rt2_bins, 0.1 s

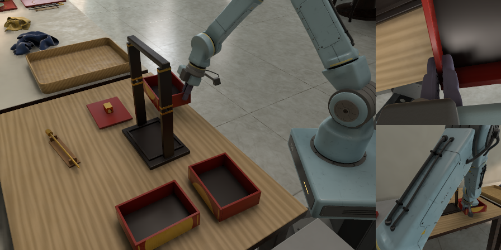R 555 -175 94, 36 19 -91, 47 -88 0, 5. Base. Camera 511 754 676, 3 -79 -61, -100 -4 0

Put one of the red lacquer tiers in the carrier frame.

0 118 142 127 128 128 131 255 128 128 128
